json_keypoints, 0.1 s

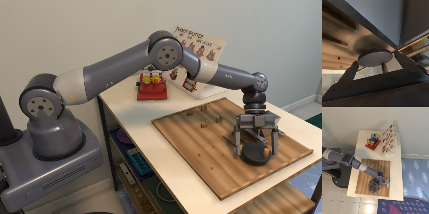R 540 -417 888, -42 -44 -79, 73 -68 0, 105. Base. Camera -72 -687 1423, 54 67 -51, 76 -65 -3
{"arm": {"points": [590.2, -364.1, 983.4, 494.2, -374.5, 888.7, 585.2, -460.1, 888.2]}, "base": [0.0, 0.0, 0.000]}

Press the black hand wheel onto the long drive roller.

{"arm": {"points": [589.9, -364.6, 983.4, 507.5, -387.8, 888.6, 571.3, -447.8, 888.2]}}
